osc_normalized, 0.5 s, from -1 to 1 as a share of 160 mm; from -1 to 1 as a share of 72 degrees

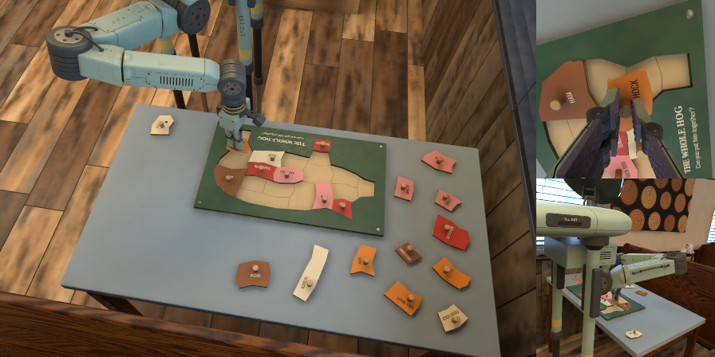R 491 191 85, 1 0 -100, -96 27 -1, 12. Base. Camera 1187 388 1069, -51 -8 -86, -16 99 0

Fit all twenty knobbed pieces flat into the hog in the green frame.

[-0.102, -0.003, -0.188, 0.005, 0.002, 0.058, 0.87, 0.000, 0.000, 0.000]
